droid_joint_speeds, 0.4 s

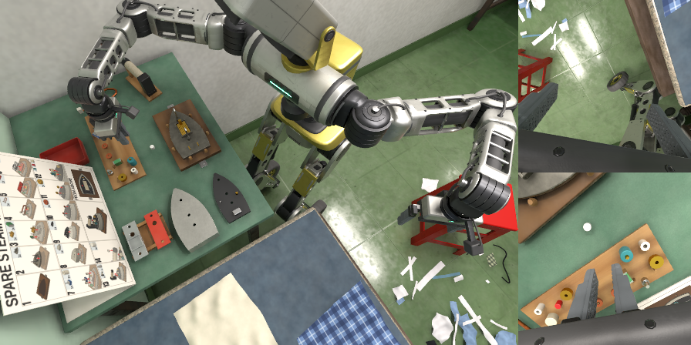R joints 98 58 -93 94 -85 93 -106, 467 -310 110, -1 1 -100, 61 79 0, 19. L joints 90 145 -72 133 -78 104 -155, 89 479 147, 0 0 -100, 57 -82 0, 110. Torso joints 376. Base. Camera 514 327 863, -30 -31 -90, -70 71 -1

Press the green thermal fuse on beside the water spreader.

[-0.16, -0.37, 0.00, -0.76, -0.07, -0.11, -1.25, 0.83, 0.00, 0.00, 0.00, 0.00, 0.00, 0.00, 0.00, 0.00, 0.000, 0.000, 0.000, 0.000]
